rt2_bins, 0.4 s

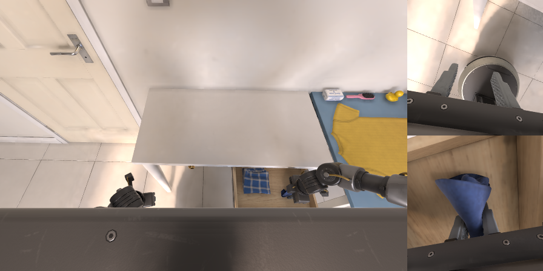R 298 -406 678, 0 0 -100, -100 4 0, 21. L 252 239 784, 20 5 -98, 13 -99 -3, 59. Base. Head 0 60. Camera 117 0 1546, 50 0 -87, 0 -100 0

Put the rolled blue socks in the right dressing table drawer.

0 128 128 123 128 128 128 211 128 128 128 128 128 128 118 128 128 128 128 128
